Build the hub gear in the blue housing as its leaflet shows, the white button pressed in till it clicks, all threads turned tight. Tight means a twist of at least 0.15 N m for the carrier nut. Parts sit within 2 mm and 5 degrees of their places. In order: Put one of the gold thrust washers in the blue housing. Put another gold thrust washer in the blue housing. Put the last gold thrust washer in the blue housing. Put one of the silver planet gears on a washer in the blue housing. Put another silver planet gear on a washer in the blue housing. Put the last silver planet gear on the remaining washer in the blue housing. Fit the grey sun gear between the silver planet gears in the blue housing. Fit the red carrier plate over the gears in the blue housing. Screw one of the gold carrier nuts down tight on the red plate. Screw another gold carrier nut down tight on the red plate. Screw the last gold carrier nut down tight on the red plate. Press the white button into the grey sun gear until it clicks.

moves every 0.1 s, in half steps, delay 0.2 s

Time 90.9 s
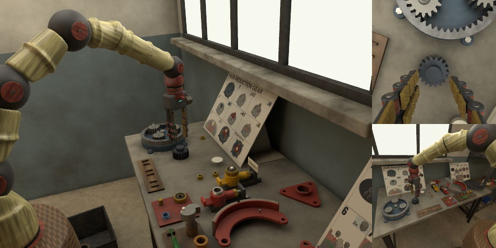C523 R483632535500600500575499566051e420518464

R500498498
hold
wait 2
R497512497
R497528497
R497544497500500502500
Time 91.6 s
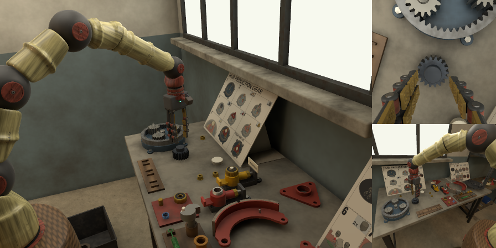C523 R483633535500600500575499566051e420518464

R499542498
R499536498
R499524496
R497510495
hold
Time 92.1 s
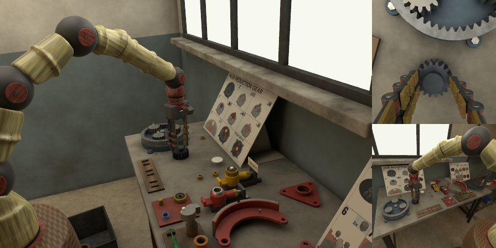C523 R483643535499600500575500566051e422522466

hold
R500496498500500500473
hold
hold
hold
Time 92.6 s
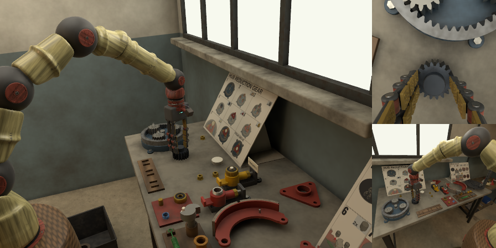C523 R483644535500600500575500566050e422523466

hold
hold
hold
hold
hold
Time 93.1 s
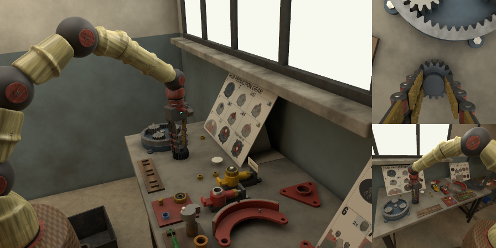C523 R483644535500600500575500566035e422523466

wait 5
R499494498
hold
hold
R499470498
R500442498
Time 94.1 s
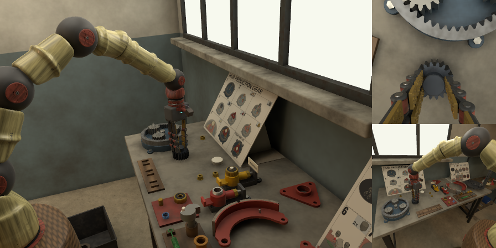C523 R483644535500600500575500566034e422523466

R501400502
R499374506
R487370528
R472386553
R454424585
